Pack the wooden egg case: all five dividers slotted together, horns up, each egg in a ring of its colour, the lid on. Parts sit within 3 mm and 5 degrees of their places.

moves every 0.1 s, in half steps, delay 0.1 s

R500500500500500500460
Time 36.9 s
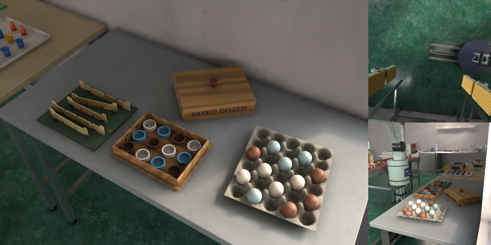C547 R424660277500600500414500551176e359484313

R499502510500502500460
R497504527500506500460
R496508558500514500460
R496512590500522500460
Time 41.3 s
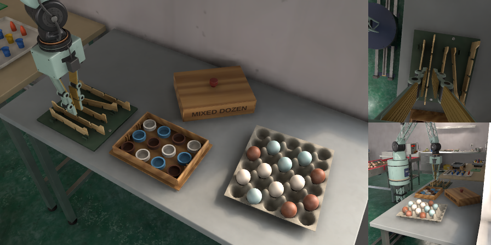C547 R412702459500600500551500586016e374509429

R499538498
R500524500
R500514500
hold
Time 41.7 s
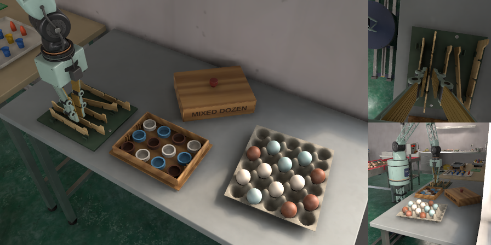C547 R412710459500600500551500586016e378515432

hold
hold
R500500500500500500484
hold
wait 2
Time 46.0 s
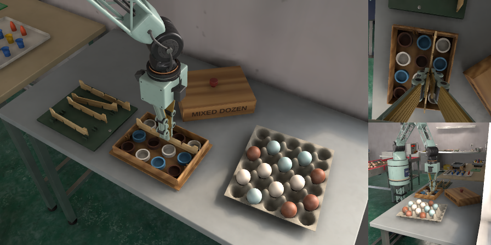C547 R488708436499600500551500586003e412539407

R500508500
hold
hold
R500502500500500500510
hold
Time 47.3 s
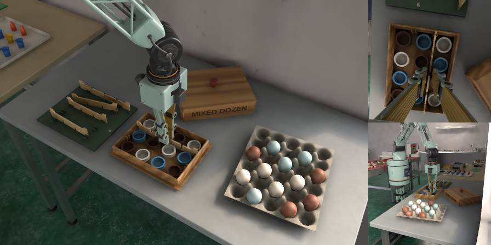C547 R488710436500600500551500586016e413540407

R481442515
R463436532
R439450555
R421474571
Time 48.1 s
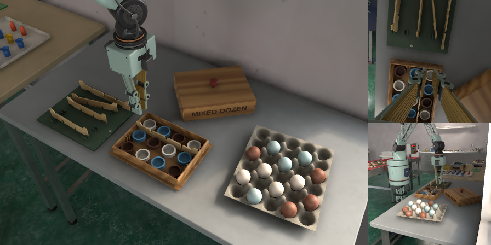C547 R463697458501600500551499586016e396524418

R405500584
R405502584
R406504581
R413508577
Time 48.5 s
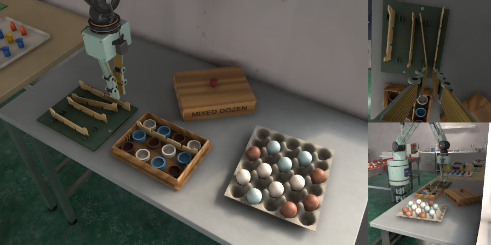C547 R443697475501600500551500586016e385520430

R431514560
R450516542
R474514524
R492510509
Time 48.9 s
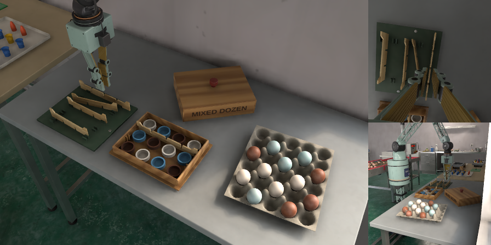C547 R430700487501600499551500586016e377520440

hold
hold
hold
R500506500
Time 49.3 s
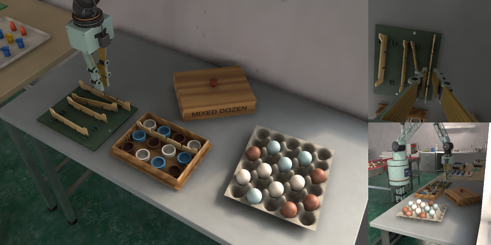C547 R429701487500600500551500586016e377521441

R500516500
R500530500
R500538500
R500536500
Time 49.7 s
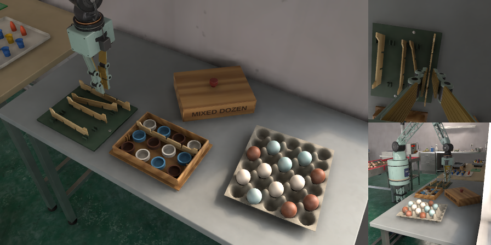C547 R429705488500600500551500586016e378523442

R500528500
R500516500
R500510500
hold
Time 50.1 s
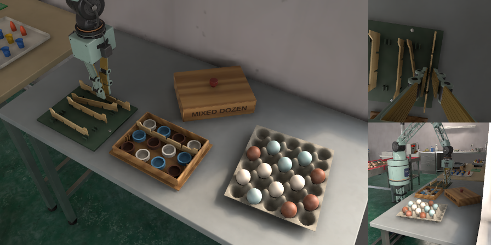C547 R430710488500600500551500586016e380527444

hold
R500500500500500500484
hold
hold
hold
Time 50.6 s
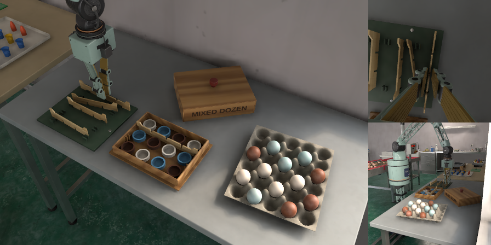C547 R429710488500600500551500586010e381528444

hold
hold
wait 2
R500484500
R500462500
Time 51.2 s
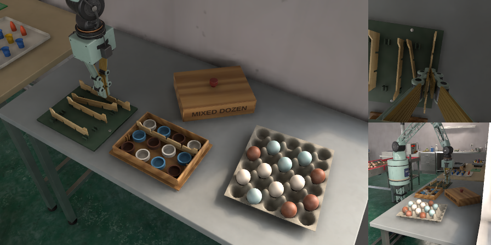C547 R429710488500600500551500586003e381528444

R505430493
R515412482
R533422456
R554448433
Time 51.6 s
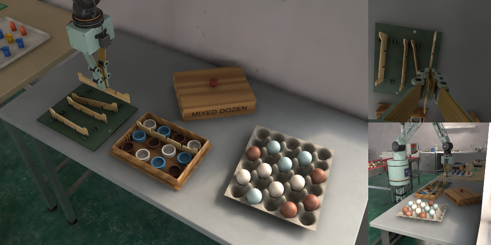C547 R431698486501600501551499586003e377519439

R571476414
R577492405
R580500402
R581502401
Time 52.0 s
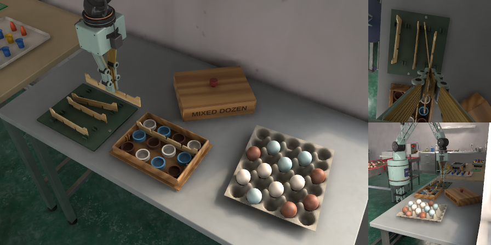C547 R444690469499600501551500586003e383515426

R579500400
R579502400
R580502402
R578504403
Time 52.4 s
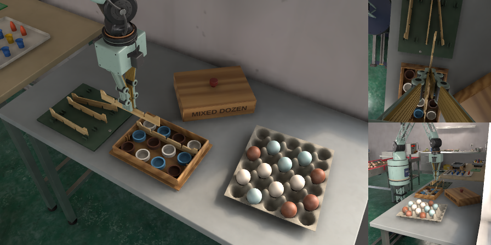C547 R461690448499600501551500586003e393517412

R575514409
R565526417
R547536441
R529536465
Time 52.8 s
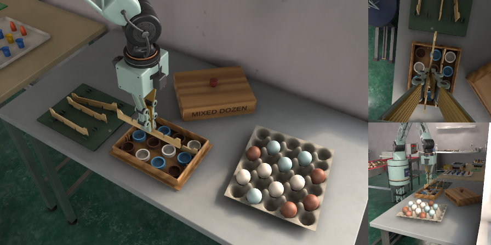C547 R477693429498600501551500586003e402522400

R514528485
R505516497
hold
hold
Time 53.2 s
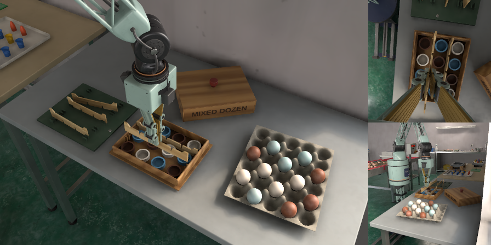C547 R481699424499600500551500586003e406526398

hold
R500504500
R500512500
R500522500
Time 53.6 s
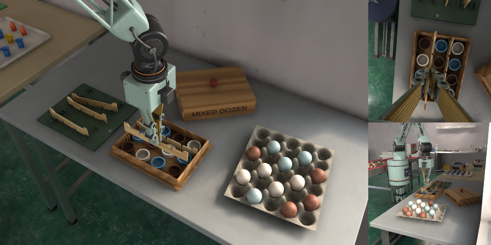C547 R480699424500600500551500586003e406526398

R500530500
R500534500
R500534500
R498530501
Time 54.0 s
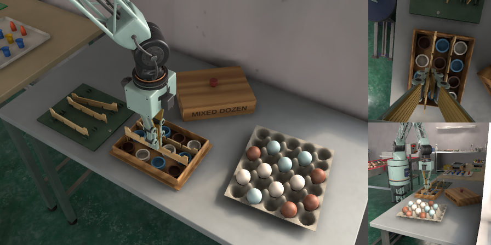C547 R480705424499600500551500586003e409530399

R500526500
R500518500
R500508500
hold
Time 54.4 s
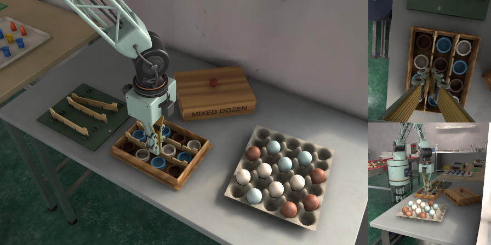C547 R480710424500600500551500586003e411534400

hold
R500502500500500500510
hold
hold
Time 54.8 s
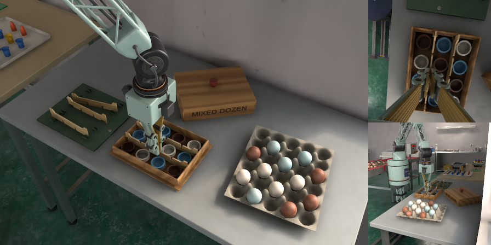C547 R480710424500600500551500586005e411534400

hold
hold
hold
hold
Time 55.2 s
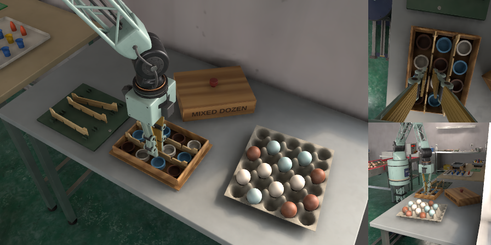C547 R480711424500600500551500586016e411534400

hold
hold
hold
R500482500
R498464504
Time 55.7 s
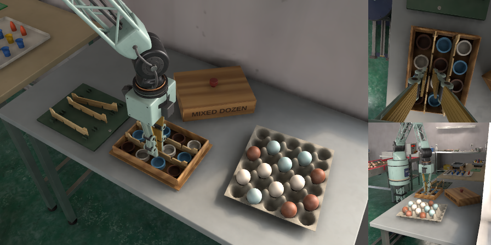C547 R480711424500600500551500586016e411534400

R482442513
R460438527
R434450547
R413474561
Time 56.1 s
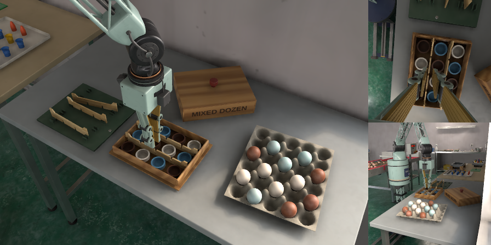C547 R477700427500600501551499586016e405525400

R402494570498500501500
R399498574
R398498572
R398500572
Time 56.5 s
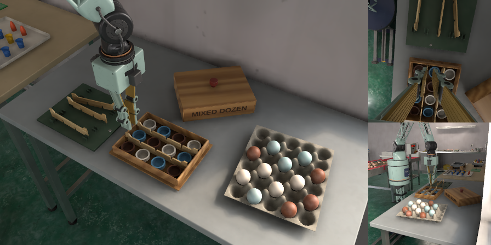C547 R457697441502600500551499586016e393517411

R398500572
R399502574
R400504571
R406508565
